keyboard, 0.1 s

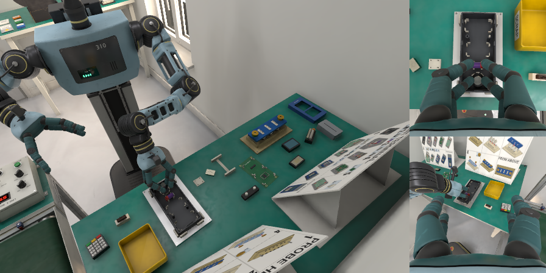R -413 481 427, 79 51 -34, -45 11 -88, 112, tips 19 -66 131, 19 66 131, -19 66 131, -19 -66 131. L -170 676 423, 32 85 -43, -80 0 -59, 11, tips 19 13 131, 19 -14 131, -19 -14 131, -19 14 131. Base. Camera 741, -4 73 68, 100 6 0

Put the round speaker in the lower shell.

L> f2 s1
